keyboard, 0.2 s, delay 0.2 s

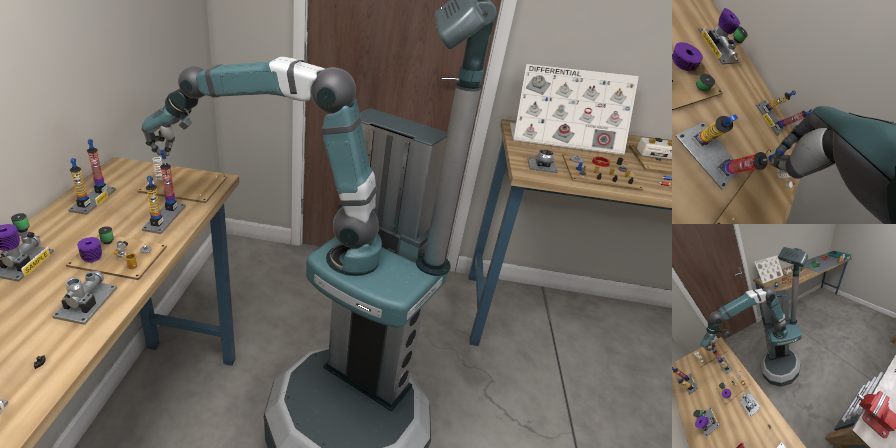R -430 610 1258, 1 98 21, -100 0 7, 0, tips 16 40 123, 16 57 125, 7 44 64. Base. Camera 790, 3 54 84, 100 -6 0

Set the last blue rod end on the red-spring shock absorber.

> d1 f4 k1 e1
